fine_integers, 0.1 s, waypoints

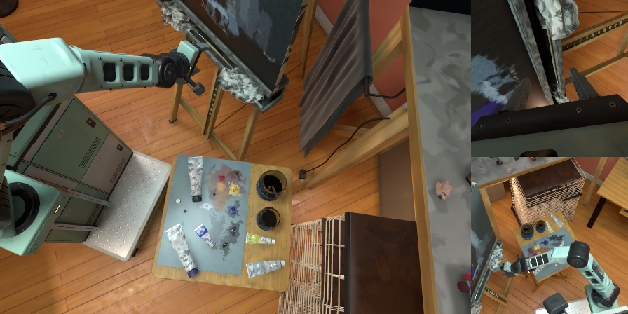R 492 476 968, 11 77 -62, -27 -58 -77, 70. Camera 758 10 1617, -8 30 -95, 93 36 4
49153,47626,96764,-22121,3675,193,7027

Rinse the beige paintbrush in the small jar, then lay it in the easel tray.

48384,46269,98164,-22167,3656,307,7029
